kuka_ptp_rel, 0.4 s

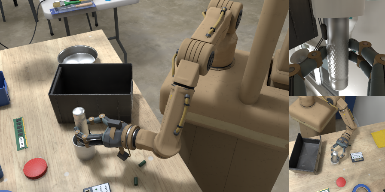R joints -85 81 61 -118 96 23, 315 384 107, 99 0 -15, 0 100 0, 23, tips 0 -18 121, 10 19 123, -10 19 122. Torso joints 527. Camera -31 806 691, 28 -68 -67, -93 -38 0

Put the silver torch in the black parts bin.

PTP_REL {A1 0.11, A2 -8.58, A3 6.68, A4 0.25, A5 -0.04, A6 -1.89}
GRIP(7.6)
SET_index({index_x 0.0, index_y -0.9, index_z -0.7})
SET_middle({middle_x 0.0, middle_y -0.9, middle_z 0.3})
